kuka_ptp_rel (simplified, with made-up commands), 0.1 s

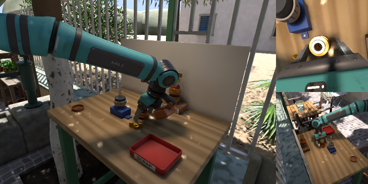R joints 3 8 102 23 82 60, 686 52 16, -16 39 -91, 93 36 0, 86. Camera 369 -516 366, 42 84 -35, 90 -45 2

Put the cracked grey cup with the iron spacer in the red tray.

PTP_REL {A1 -0.20, A2 -0.48, A3 -0.44, A4 0.00, A5 0.77, A6 0.53}
